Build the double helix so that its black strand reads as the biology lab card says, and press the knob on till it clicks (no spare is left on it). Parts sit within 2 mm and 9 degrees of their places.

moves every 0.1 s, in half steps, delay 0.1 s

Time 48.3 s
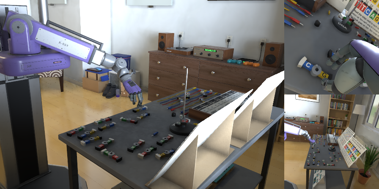C518 R495617573508599507565500424029t515526622i523570623m506570623r492532578l482532570e448558583

R504542502t500506500i500497500m500495500
R502542502i500497500m500495500
R500524500t500505500i500497500m500495500
R498510500t500505500i500497500m500495500
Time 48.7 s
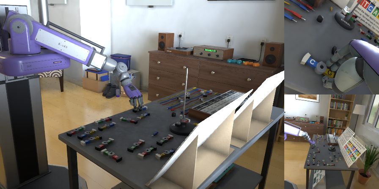C518 R496624574508599507564500423019t515531622i523567623m506564623r492532578l482532570e449563584

Rt500505500i500496500m500495500
Rt500504500i500496500m500495500
Rt500499500i500496500m500494500
Rt500504499i500499500m500498499
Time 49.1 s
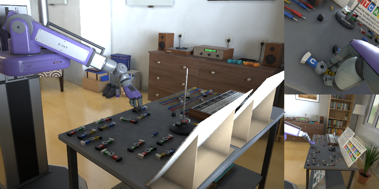C518 R496625574508599507564500424012t515534623i524563623m506560624r492532578l482532570e449564584

Rt501512495i500497499m500496497r500499497l501499498
Rt502519492i499495498m499493496r500499496l501499496
Rt502519492i499492498m499491496r500499496l502499496
Rt502517493m499490496r500499496l502500496
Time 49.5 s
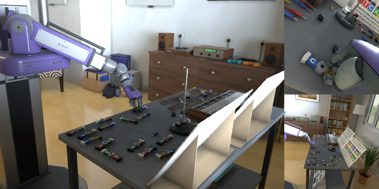C518 R496625574508599507564500424009t515537621i523562622m506560623r492531575l482531567e449564584

Rr500499496l502500496
Rr500499496l501499496
Rt501511496i499496499m500493497r500499496l501499496
Rr500499496l500499496
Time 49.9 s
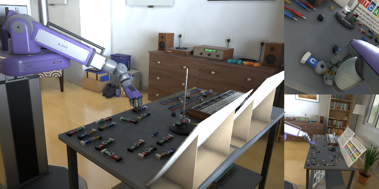C518 R496625574508599507564500423009t515537622i524562623m506559623r492530571l484531562e449564584

R500496498r500499496
R500490498r500499496l500500498
R498478498r500500496
R498464498
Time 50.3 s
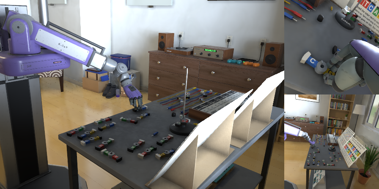C518 R496624574508599507564500423009t515537622i523562622m507560623r492528567l483530558e449563584

R506446488500494500500m499492497r500500497l500501499
R520432470500480500500
R534416450500468500500
R544402436500460498500
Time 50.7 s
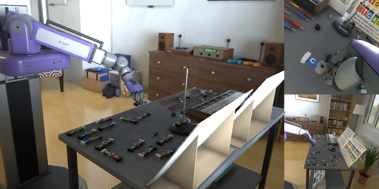C518 R499613570507599507570500429009t515537622i523562623m507560623r492528564l483531556e449556581

R548394430500458498500t501513495i500495499m499491496r499501498
R548392428500456498500t501515494i500494498m499490495
R548392428500456498500t501516493i500493498m499489495
R550392428500458496500r500500499
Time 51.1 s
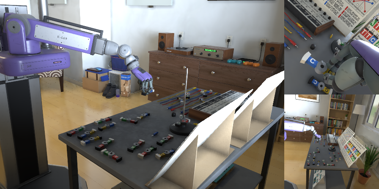C518 R508592557505599510588501452008t515537622i523561622m506559623r492529564l483531556e454540564

R550392426500458496500i499494499
R550392426500458498500
R552394426500458498500
R554396426500456498500
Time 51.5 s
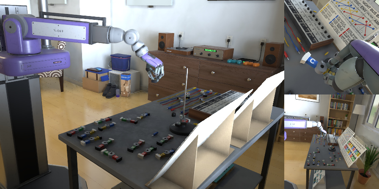C518 R518572543503599511598500478008t515537621i523561623m506559623r492529564l483531556e463523546

R558400424502456498500
R562404424502454498500
R570414422502452498500
R578426422500450500500
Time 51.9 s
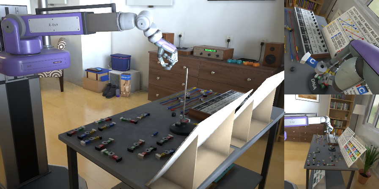C518 R531552529500599512600499509008t515537621i523561623m506559623r492529564l483531556e477507527

R582448428500450500500
R580472438502454498500
R568494452502464498500
R550504470502474498500
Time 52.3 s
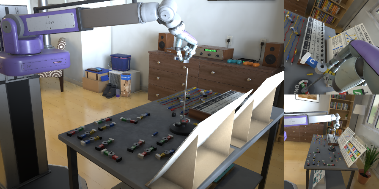C518 R547544516496599512592498540008t515537621i523561623m506559623r492529564l483531556e499498506

R530504484500486500500
R512502492500494500500
Rt500513495i500496499m500491496
R496498500500500498500t500510496i500497499m500492496
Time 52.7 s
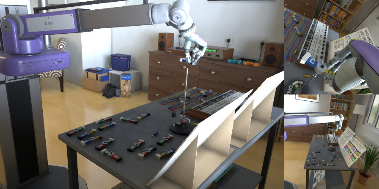C518 R553545513495599512587498549008t515537621i523561623m506559623r492529564l483531556e509499499

hold
R496500500
R496514496502498494500m499492497
R494530494504496490500
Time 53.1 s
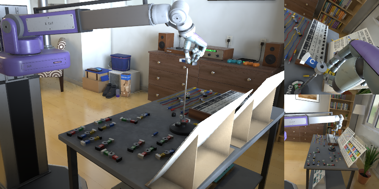C518 R553545513496599512587498549009t515536622i523561622m507559623r492529564l483531556e509499499

R494534494504496490500
R496530498
R496520500
R496512500
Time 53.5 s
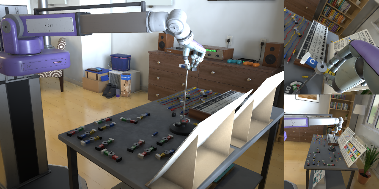C518 R553552512501599514586492550009t515536622i523561622m507559623r492529564l483531556e507506497

R496504500
R498502500
R498500502
R496500502
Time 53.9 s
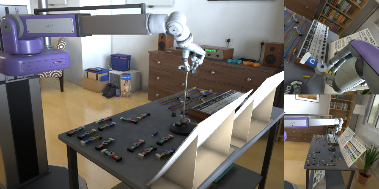C518 R553554512501599514586492550009t515536621i523561622m507559623r492529564l483531556e507508497

R496500502
R496502500
hold
hold
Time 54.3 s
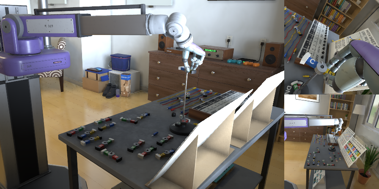C518 R552554512501599514586492550009t515536621i523561622m507559623r492529564l483531556e507508498

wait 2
R498498500
R498508500
R498528500
R498552500
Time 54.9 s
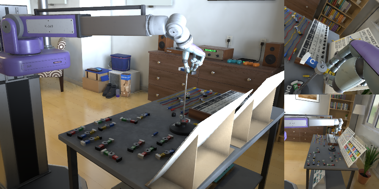C518 R552556512501599514586492550009t515536621i523561622m507559623r492529564l483531556e507509498

R498574500
R498590500
R496598500
R496600500
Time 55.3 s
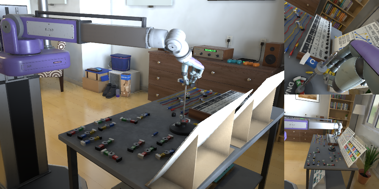C518 R553571512501599514586492550009t515536621i523561622m507559623r492529564l483531556e507521498

R498602500t501511496m499491495
R498602500t501513495i500496499m499490495
R498604500t501515495i500495499m499489495
R496596500t501516494
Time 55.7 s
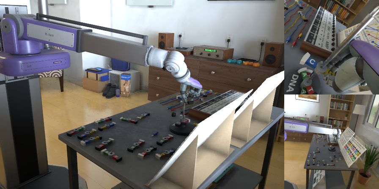C518 R553592512500599514586492551009t515536622i523561622m506559623r492529564l483531556e507538498

R498582500
R498562500
R498542500t501513495i499497499m499490495
R498524500t501510497i500498500m499491496
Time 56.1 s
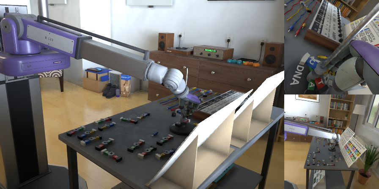C518 R553607512501599514586492550009t514536622i524560622m506559623r492529564l483531556e508554497

R498514500
hold
R498500500t501511496m500492496
hold
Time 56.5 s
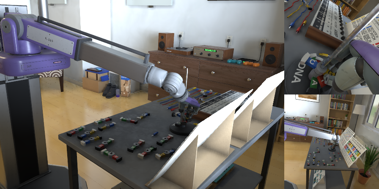C518 R553610512501599514586492550009t514536622i524561623m506559623r492529564l483531556e508557497

hold
hold
hold
R496496502
hold
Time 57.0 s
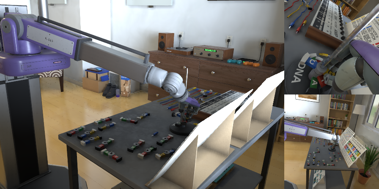C518 R553610512501599514586492550009t515536622i524561623m506559623r492529564l483531556e508557497

hold
R498498500500498500500
hold
hold
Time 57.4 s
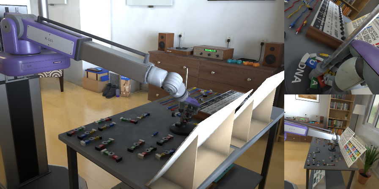C518 R553610513500599514586492551009t514536622i524561623m506559622r492529564l483531556e508557498

R496496500500508500500t501506498i500499499m500496498
R494494498500514500500t499500500i500499500m500501500r500499500
Rt500499500i500501500r500499500
R496496500i500501500r500501500
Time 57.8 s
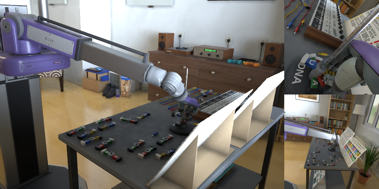C518 R552610512501599514588493546011t514535622i524561623m507561623r492528564l483531556e507557498

Rt500499500i500501500m500500499r500501500
R498494500t500499500i500501500m500501500
R498488500t500495500i500505500m500505500
R500480496t500492500i500510500m500508500r499501506l500500502
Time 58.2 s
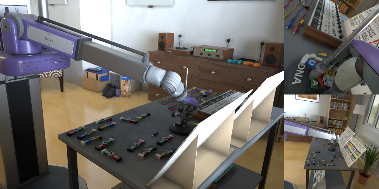C518 R552610512501599514589493546014t514533622i524563623m507562623r492529565l483531557e506556499

R502472490t501493500i500507500r499501507l499501507
R508462484i500502500r500500504l500500507
R522442488500502500500i500499500r500501507l500501509
R538422496500504500500r500501507l500500506
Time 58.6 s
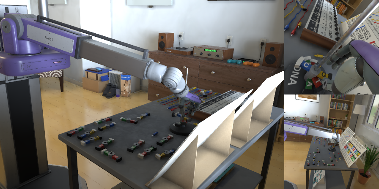C518 R554604510501599514589493546029t515526622i524570623m507569623r492530571l482531563e507552497

R550400512498506502500r500501503l500501505
R556390526498506502500r500501502l500501503
R556392550498506502500
R552404572500508502500l500500502
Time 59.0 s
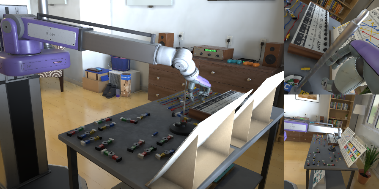C518 R564585514500599513590494543029t515526622i524570623m507570623r492531577l482532569e515537500

R544428598498510500500
R531456614498512500500l500500501
R519488628498512500500
R509512630500512502500
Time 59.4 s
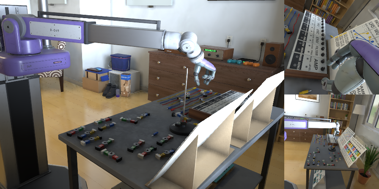C518 R572573533500599512593496536029t515526622i524570623m507570623r492531578l482532570e523524516

R499532628500512502500
R493544624500512500500
R489554620500512500500
R487562618500512500500
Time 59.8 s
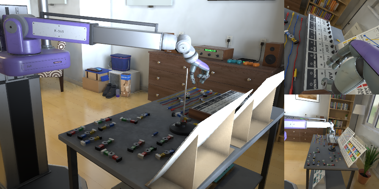C518 R572580558500599512596497528029t515526622i524570623m507570623r492531578l482532570e522528541

R485566614498512500500
R482570612498512500500
R482570610500510502500
R482574610500510502500
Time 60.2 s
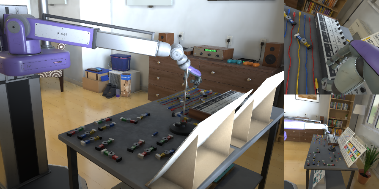C518 R569594580500599510598498520029t515526622i524570623m507570623r492531578l482532570e518539562

R482574608500512500500
R482574606500512500500
R484568598500512500500
R488556584500510502500
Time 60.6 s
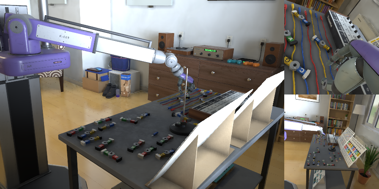C518 R566609602499599511599499513029t515526622i524570623m507570623r492531578l482532570e515552583

R490540562500508500500
R492524542500504500500
R494512522500502500500
hold
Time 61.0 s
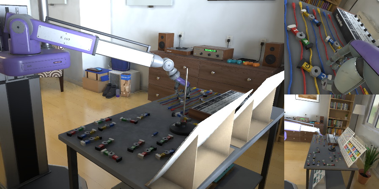C518 R564617613499599510600500508029t515526622i524570623m507570623r492531578l482532570e513560596

hold
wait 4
R500496498
hold
hold
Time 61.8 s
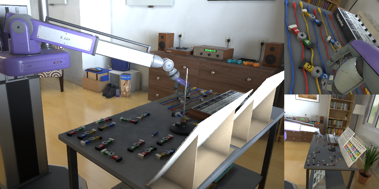C518 R564617613499599510600500508029t515526622i524570623m507570623r492531578l482532570e513561597

R498498500
hold
R498510500t500504500i500497500m500497500
R496532498t500505500i500495500m500496500
R496542498500502500500t500505500i500495500m500496500
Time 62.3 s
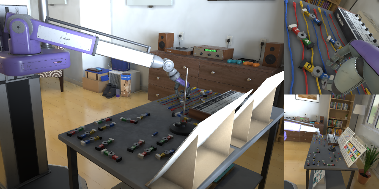C518 R564618613499599510600500508025t515528622i524568623m507568623r492531578l482532570e514561597

R496534498t500505500i500495500m500496501
R498518498t500504500i500495499m500496500
Rt500504500i500495499m500495500
Rt500504500m500494500
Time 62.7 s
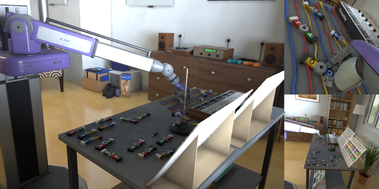C518 R564625613499599510600500507013t515533622i524561622m507563623r492531578l482532570e513567597

R498498500t500499500i500499500
Rt500504498i500502500m499499499
Rt501512495i499498499m499497497r500499496l501500497
Rt502518492i499494498m499494496l502499496
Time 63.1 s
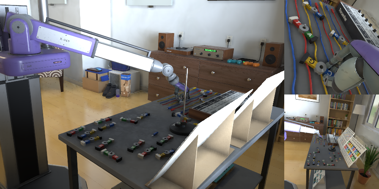C518 R564625613499599510600500507011t515534622i524561622m506560623r492531578l482532570e513567597

Rt502516494i499492498m500492497r500499496
Rt501514495m500492497r500499496l501499496
Rr500499496l501499496
Rr500499496l501499496
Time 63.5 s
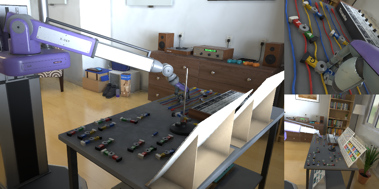C518 R564625613499599510600500507008t515537621i524561622m507560622r492530573l483531565e513567597

Rr500499496l501500496
Rr500499496l501500497
Rr500499496l501500497
R498492498r500499496l500500498
R498484498
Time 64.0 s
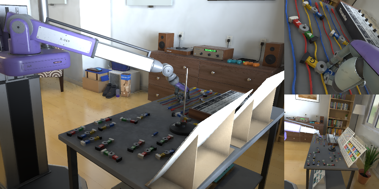C518 R564625613499599510600500507008t515537621i524560622m507560622r492528568l484530559e513567597

R498468500r500500497l500501499
R498454496500502500500
R492442476500518500500
R484436450500536498500r499501498
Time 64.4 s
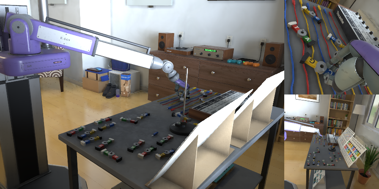C518 R564618613499599510600500506008t515537621i524560622m507560622r492528565l483531557e513563597

R478426428500552498500
R474418414500560498500
R474414408500562500500
R474412404500564500500
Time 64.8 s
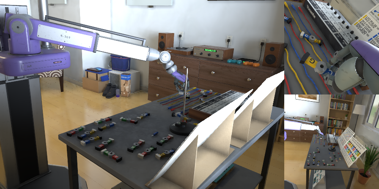C518 R560604599504599510596499471008t515537621i524560622m507560622r492529564l483531557e507551593

R474412406500562500500
R472412406498562498500
R472412406498562498500
R472410406498562500500
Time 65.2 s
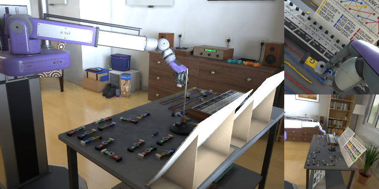C518 R556587580509599508576499435008t515537621i524560622m507560622r492529564l483531557e503537587

R472408404498562500500
R472410404498562500500
R474412406498562500500
R474412406498562500500
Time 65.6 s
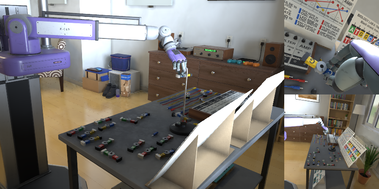C518 R551570562512599504543499410008t515537621i524560622m507560622r492529564l483531557e504522581

R474414402498562500500
R476420400498564502500
R478426396498564502500
R482436396498564500500t502513495m499492496r500500498
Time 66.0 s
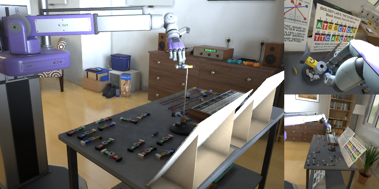C518 R547554543513599498503498400008t515537621i524560622m507560622r492529564l483531557e509508571

R484450400498558500500
R488464410498552502500
R492478432498538502500
R496486452498526500500
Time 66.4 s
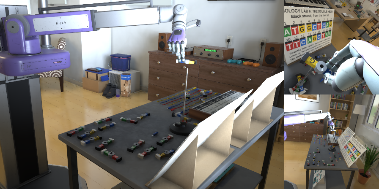C518 R544546524511599493466497406008t516537621i524560622m507560622r492529564l483531557e518500557

R496492474500514500500
R496496490500506500500
hold
hold
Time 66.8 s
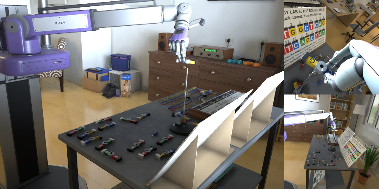C518 R544545519510599492458497409008t516537621i524560622m507560622r492529564l483531557e522499551

hold
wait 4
R498516502498498500500
R500534502496496502500
R502540500
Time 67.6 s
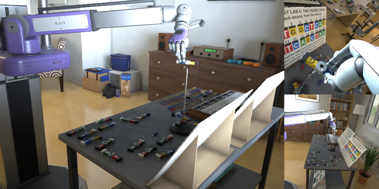C518 R544547520510599491459496409008t516537621i524560622m507560622r492529564l483531557e522500552

R500532500
R498520500
R496512500
hold
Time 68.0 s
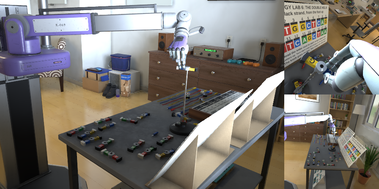C518 R545553520509599490460495409008t516537621i524560622m507560622r492529564l483531557e522506552

R498502498
hold
R498502500t501512496i499492498m499493497
R498502500
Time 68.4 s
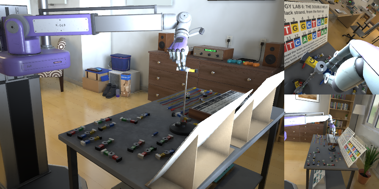C518 R545554519509599490460495409008t516537621i524560622m507560622r492529564l483531557e522507552

R498502500
hold
hold
hold
R496520500
